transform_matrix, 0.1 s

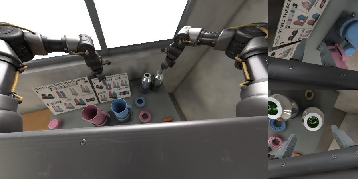R 600 -273 321, 13 5 -99, 67 -74 5, 87. L 515 203 320, 0 0 -100, -89 -45 0, 35. Base. Camera 114 -1 873, 49 -3 -87, -6 -100 0
right matrix: 0.730 0.671 0.130 0.600 0.671 -0.740 0.051 -0.273 0.130 0.050 -0.990 0.321; gripper: 0.087
left matrix: 0.446 -0.895 -0.002 0.515 -0.895 -0.446 0.000 0.203 -0.001 0.002 -1.000 0.320; gripper: 0.035
base: 0.000 0.000 0.000

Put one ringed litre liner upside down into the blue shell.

right matrix: 0.386 0.879 0.280 0.584 0.886 -0.438 0.154 -0.288 0.258 0.189 -0.947 0.315; gripper: 0.104
left matrix: 0.447 -0.895 -0.004 0.517 -0.895 -0.447 0.002 0.201 -0.004 0.003 -1.000 0.320
